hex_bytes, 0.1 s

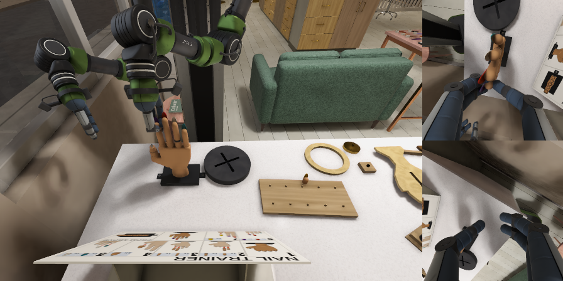R -393 412 484, 12 98 -17, -55 21 81, 25, tips 0 -22 146, 12 21 147, -12 21 147. L -160 347 426, -2 99 13, 6 13 -99, 2, tips 0 8 142, 12 -8 144, -12 -14 146. Camera 584, -2 69 72, 100 3 0

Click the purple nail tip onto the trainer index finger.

800800800800800800CBD8008008008008008008008008008047FD7FF82D7BF7C6FFF800800800800800800800800800
